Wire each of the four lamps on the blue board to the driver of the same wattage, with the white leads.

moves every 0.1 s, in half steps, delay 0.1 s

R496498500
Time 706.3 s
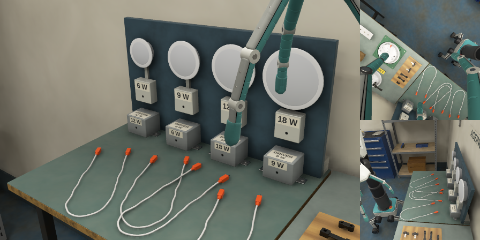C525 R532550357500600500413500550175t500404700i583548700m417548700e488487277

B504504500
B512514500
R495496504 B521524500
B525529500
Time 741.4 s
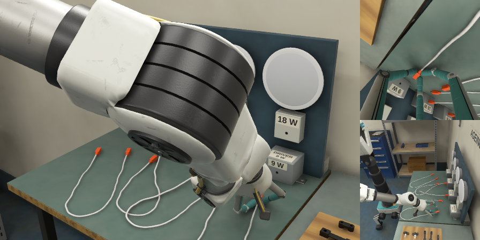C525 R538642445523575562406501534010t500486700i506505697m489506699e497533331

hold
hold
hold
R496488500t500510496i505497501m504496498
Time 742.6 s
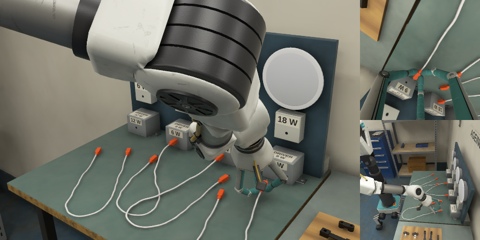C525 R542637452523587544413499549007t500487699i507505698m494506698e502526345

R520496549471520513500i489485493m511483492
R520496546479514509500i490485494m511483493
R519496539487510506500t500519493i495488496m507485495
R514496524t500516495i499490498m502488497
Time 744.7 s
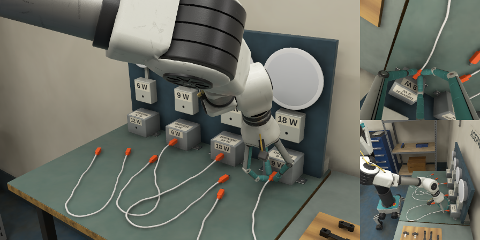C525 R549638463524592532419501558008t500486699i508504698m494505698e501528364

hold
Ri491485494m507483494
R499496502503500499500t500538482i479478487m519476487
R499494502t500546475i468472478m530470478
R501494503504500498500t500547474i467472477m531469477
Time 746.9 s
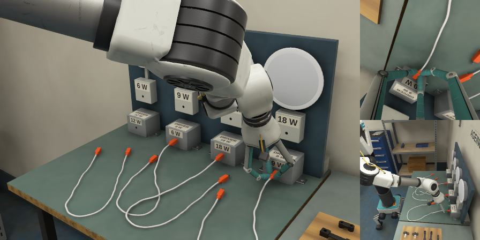C525 R550638464525591534419501558005t500486698i506503697m495504697e501529363

R497496498
Ri474470481m524467480
hold
hold
R497496498
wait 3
R496496495505500496500t500531486i480479487m519478487
R493496492509500492500t500509497i494493497m505493497
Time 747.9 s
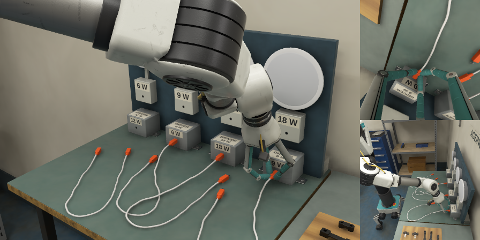C525 R550638464525591534419501558005t500486698i506503697m495504697e501529363

R493498489513500489500t500499500i501500500m499500500
R491498488513500489500t500499500i501500500m499500500
R489496487513500489500t500499500i502501500m499500500
R489494487515500490500t500499500i503501500m498500500
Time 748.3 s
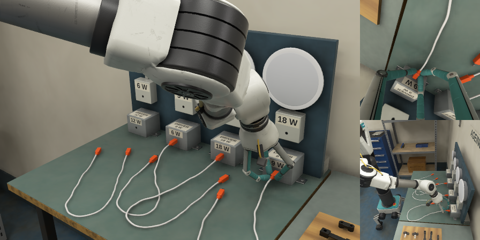C525 R550637463530587539419501558009t500483698i507504697m493506698e501530357

R486484485512500491500t500495500i507504501m493503500
R482474483509500492500t500494501i508505502m489505501
R478458478505500496500t500497501i507504502m491504501
R471448479500500500500t500501501i503502501m497501501
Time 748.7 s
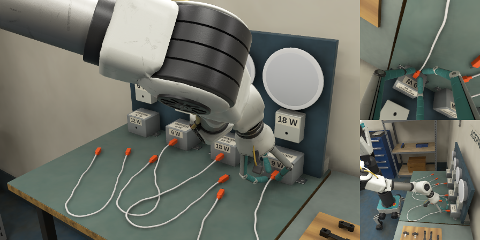C525 R548635461534583544419502559025t500478699i515508699m484510699e501530350

R460448489491504508500t500502500i497499500m502498500
R450454503481506517500t500511497i484491495m516491495
R444466521472508525500t500502500i498499500m502499500
R441476530467510529500t500499501i505503502m496502502
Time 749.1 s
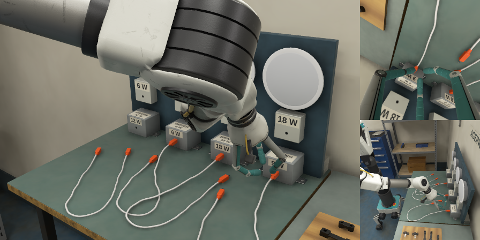C525 R542628460531587539420501560009t500485698i507504697m492505697e503525351

R440482537466510531500
R440486539464510530500i504502501e494490610
R442488540464510530500e487492618
R442492540465510528500e481494621
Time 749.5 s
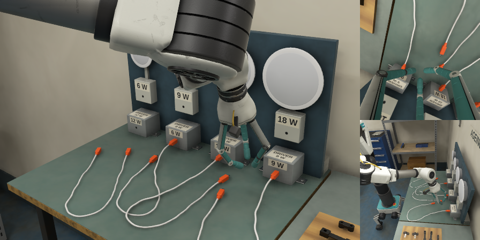C525 R533626464517596521424500565023t500482699i515509700m484509700e502524367

R440508539468510528500
R442526536473508523500
R453538529481506517500
R468540519
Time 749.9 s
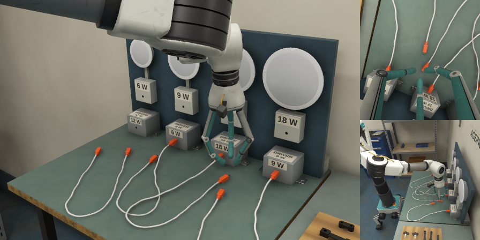C525 R523629469503600503427500569023t500482699i516509700m484509700e498525384

R483528506
hold
hold
hold
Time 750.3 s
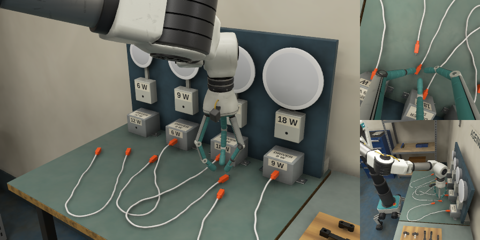C525 R520633471500600500428500569023t500482699i516509700m484509700e496527387

hold
R497508501
R497520501
R498532499
R498538499500502500500
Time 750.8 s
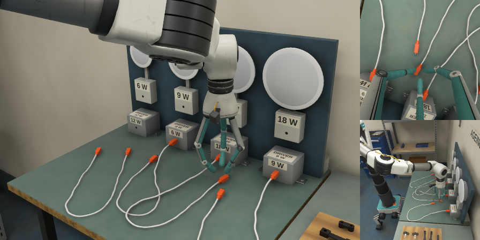C525 R520636471500600500428500569023t500482699i516509700m484509700e495529388

R497536498
R497528498
R498516499
hold
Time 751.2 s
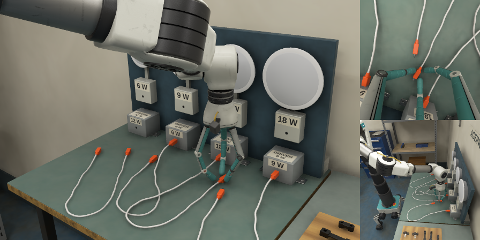C525 R520642471500600500429500570023t500482699i516509700m484509700e493532390

hold
R497500498t500503500i497498500m503498500
Rt500505500i495497500m505497500
Rt500505500
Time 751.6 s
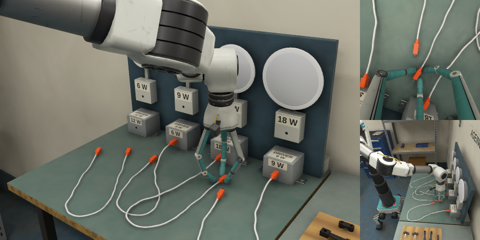C525 R520642471500600500429500570020t500483699i515508700m486508700e493532390

Rt500505500i495498500m505497500
Rt500499500i495497500m501500500
Rt500503499i497498499m504498499
R498500496501500498500t500506498i495497498m506496498
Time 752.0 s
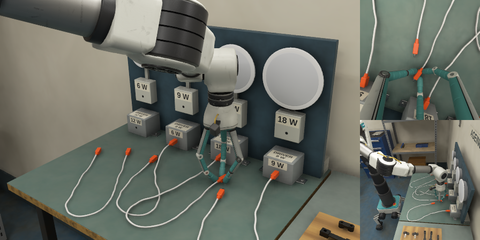C525 R520642471500600500429500570015t500485700i511506700m488507700e493532390

R497500494511500488500i497497498m505496498
R493500492523500476500i496496498
R489502487532500468500
R486502488536500465500
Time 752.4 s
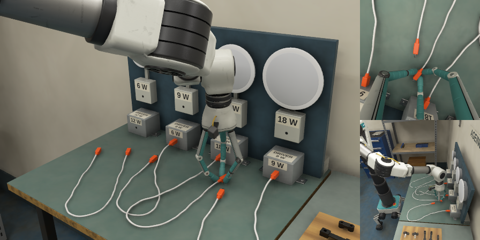C525 R521642471508599507429501570012t500486700i509506699m490507699e496532381

R485504489537500464500i498495499
R485504489537500464500
R484506491540500463500
R484508491540498463500i500496500m502496499
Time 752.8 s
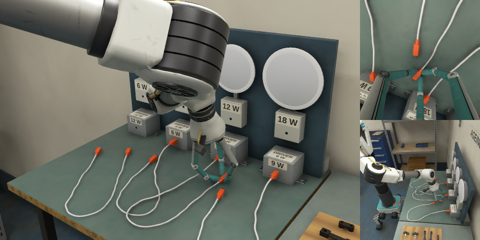C525 R521642471525594524429501570011t500486700i508506698m490506699e498534370

R484510491540498463500e486546436
R486508492538498466500
R489508496528498475500
R492506498
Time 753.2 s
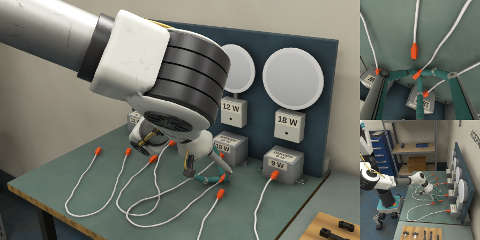C525 R520642470544578544429501570010t500485700i506505697m490505699e496542358

hold
hold
hold
hold
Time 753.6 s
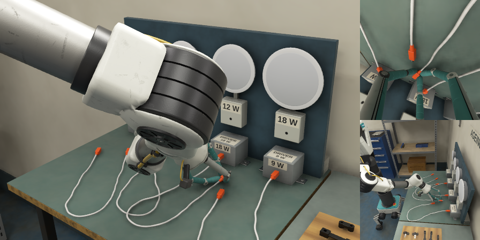C525 R520642471547574548428500570009t500485700i505504697m491505699e495543357

R498488499t500514495i501495500m507492496
R499472497t500520492i494490497m515488492
R506446497495498504500t500524490i488486494m519485490
R517420494492496507500i486484493m517484491
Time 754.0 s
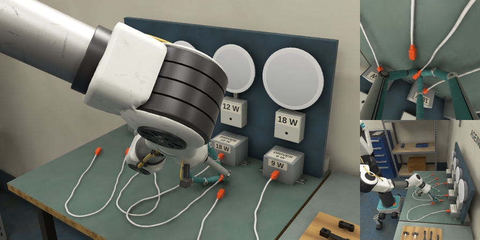C525 R520640470547574548428500570007t500487699i506505698m493505698e496542356

R538402490483492513500t500515495i494489497m508488495
R556396484478490517500i495489497
R578404478474488522500m507488496
R592416472473486523500t500518494i496488497
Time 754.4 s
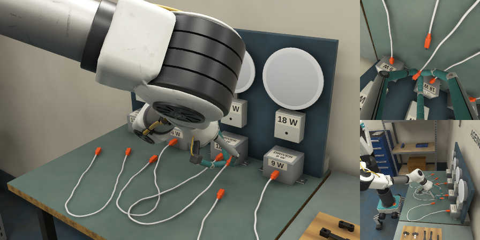C525 R526626468539581543425501567007t500486699i506505698m494505698e502528354

R601432473474486522500
R605446478476486521500e514440527
R594460494481490517500t500517494i496488497m506487496
R581472512486492513500t500518493i495487496m507486495
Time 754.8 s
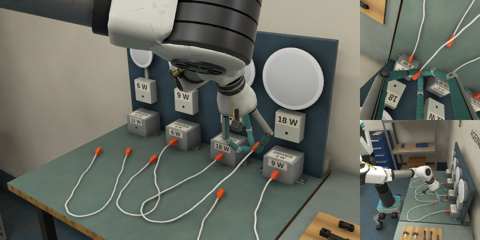C525 R540617464528590534421501561007t500486699i506504698m493505698e504520355

R557484526t500517494i497488497m506487496
R539490529
R518496520
R508496509
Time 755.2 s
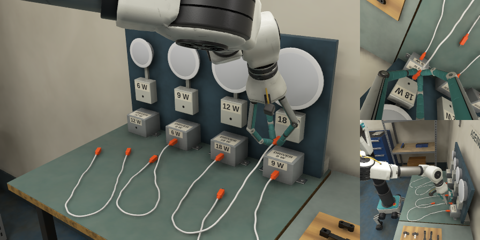C525 R552615467521593529419500558007t500486699i506504698m493505698e504517365

hold
hold
hold
hold
R499496502500498500500
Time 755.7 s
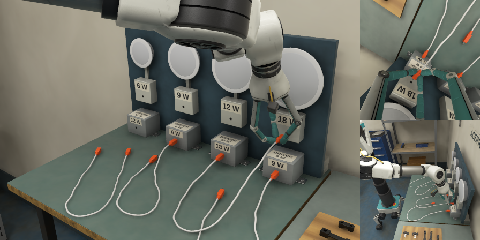C525 R553615468522593529419501558007t500486699i506504698m493505698e504517365

R501496505503494499500
R505496507503492499500
R507498508504492498500
R507498508
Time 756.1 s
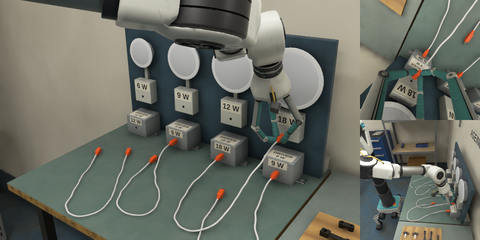C525 R554615469521593531417500556007t500486699i506504698m493505698e504518366

R504498509
R502496508
R501496505
R500494504t500518493m505488496
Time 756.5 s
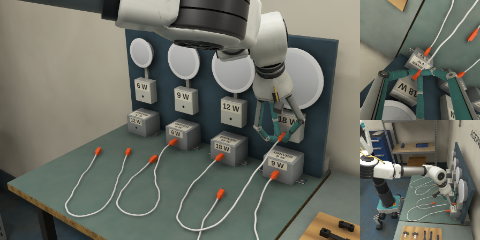C525 R555615471521593532416500555007t500486699i506504698m493505698e504518367

R500494504
Rt500520493i494487496m507486495
R501494503t500522492i491485495m509484494
Rt500524490i489484493m511483492
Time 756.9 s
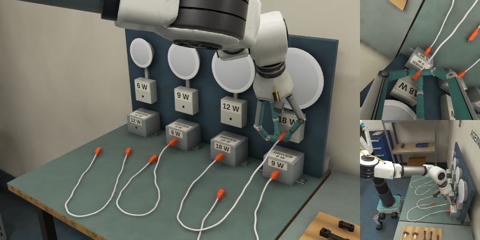C525 R555615471521593531416500555007t500486699i506504698m494504698e504518368

R499494502
Ri490484493m509482493
hold
Rt500538482i478477486m521475486
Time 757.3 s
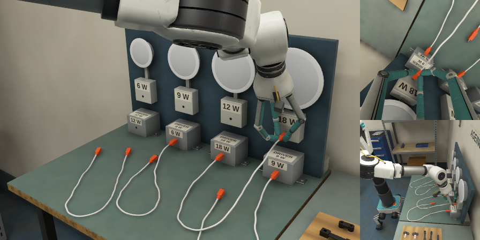C525 R555615471521593531416500555006t500486699i506504698m494504698e504518368

R501494503501498498500t500547474i468471477m532470476
R501494505t500547474i467470477m533469476
R503494506t500542479
R505494512t500541479m532467476
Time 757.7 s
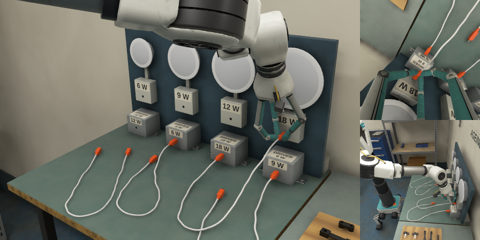C525 R556615471521593532416500554005t500488698i505505697m495505698e503518368

R506492513
R507490516i469468477m531467476
R506490517
R506490517m529467477
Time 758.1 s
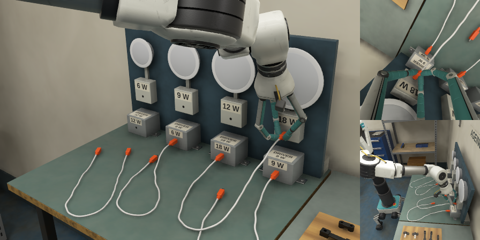C525 R556614472521593531416500554004t500487698i505504697m496505698e503518370

hold
hold
Ri469469478m528467478
hold
hold
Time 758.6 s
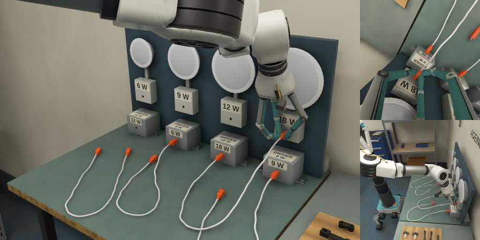C525 R557615472521593531416501554004t500487698i506503697m496504698e503519371

R500492507i470469478m526467478
R498494503
R496494500
R493494496503500499500i471469479m525466479
R493494496
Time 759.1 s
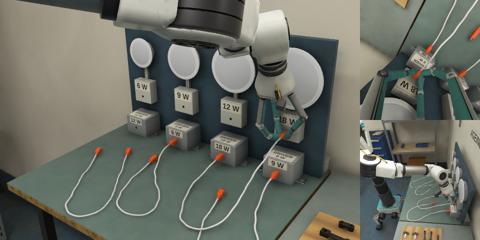C525 R556615472521593531416501554004t500486698i505503697m496504698e503518370

R493494496
hold
Ri473468479
hold
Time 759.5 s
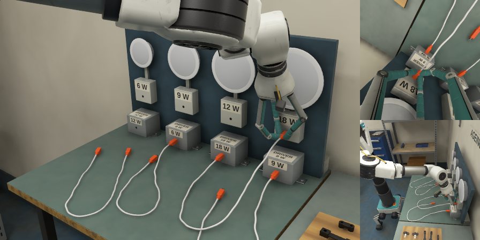C525 R556615472521592532416500554004t500486698i505503697m495503698e503518369

hold
R496496495505500496500t500523491i485486491m515486491
R494496494509500492500t500501500i500500501m501500500
R493496492513500489500t500499500i501500500m499500500
R492498491514500487500t500499500i501500500m499500500
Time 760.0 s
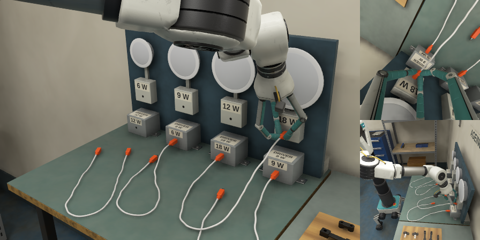C525 R556614472523591535416501554008t500484698i506504698m494505699e504519365

R490498490514500487500t500499499i502500499m498500499
R488494489515500490500t500498500i503500500e502500460
R486484485512500491500t500494500i511505501m490504500
R483472481510500494500t500493501m489505501
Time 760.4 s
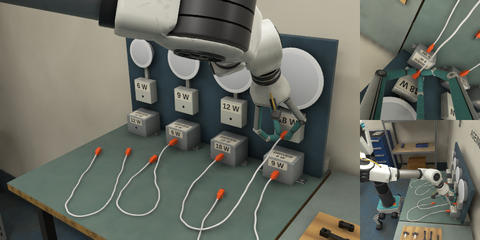C525 R556614471528587541416502554011t500482698i507504698m492506698e504520360

R476460477t500496501m492504501
R469454470500498500500t500501501i501501501m500500501
R448464465489496507500t500504501
R429484466476492514500t500505500
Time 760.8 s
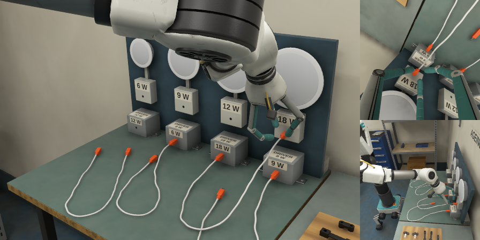C525 R552608467530585544416502554028t500477699i517510699m483510699e505516351

R419510469468490519500t500504499i495497499m504497499
R414530473462488522500t500502500i499500500m500500499
R415544476461488524500m499501500
R416550477459488523500
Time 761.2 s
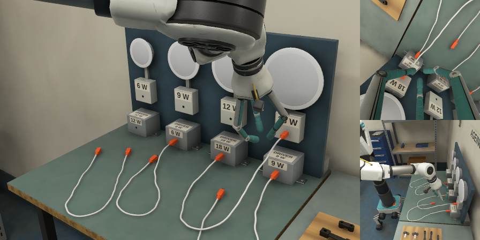C525 R539611461519593530413502549021t500482699i514508699m485508699e505515355

R417556480459488523500
R419562481462488522500i501500500
R424572479466490519500e487526571
R430578481473492514500e486530561
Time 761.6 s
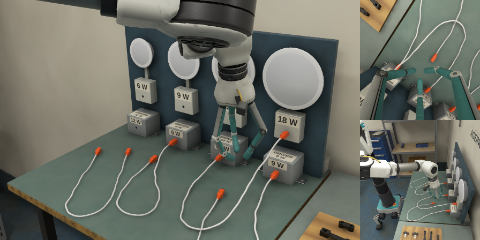C525 R526621457506599510410501543023t500482700i515509699m484509699e504517366

R447568483483494509500e488526544
R463554488
R479532492496500502500
hold
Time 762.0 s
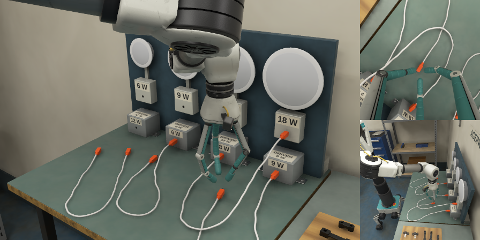C525 R518631454500600501408500540024t500482700i516509699m484509699e503520370

hold
hold
hold
R498496499
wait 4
R498506499
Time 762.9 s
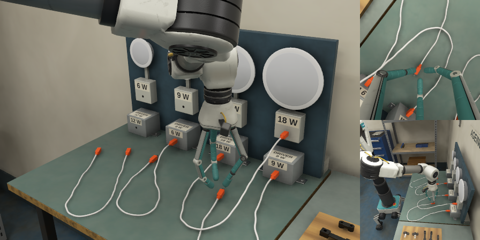C525 R517633454500600500409500540024t500482700i516509699m484509699e502521371

R498518499
R498532499501498498500
R498538499
R498536499
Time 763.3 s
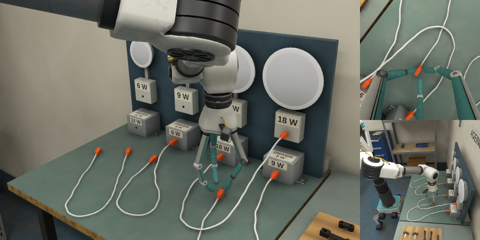C525 R517638454500600500408500540024t500482700i516509699m484509699e501523372

R497530498
hold
hold
hold
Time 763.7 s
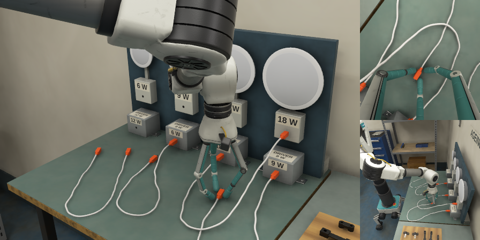C525 R517642454500600500408500540024t500482700i516509699m484509699e501525373

Rt500503500i498499500m502499500
Rt500506500i496498500m504498500
Ri496498500m504498500
Rt500506500i496498500m504497500
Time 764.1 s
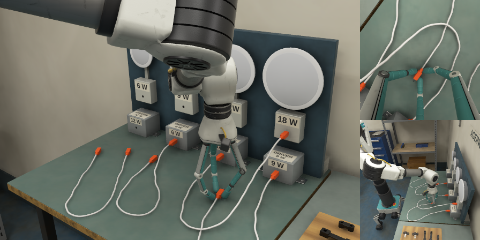C525 R517642454500600500408500540017t500486700i513508700m487508699e501525373

Rt500500499i496497500m499500500
Rt500504498i497497498m503497498
R498498499503500499500t500506498i496497498m506496498
R498498496516500493500
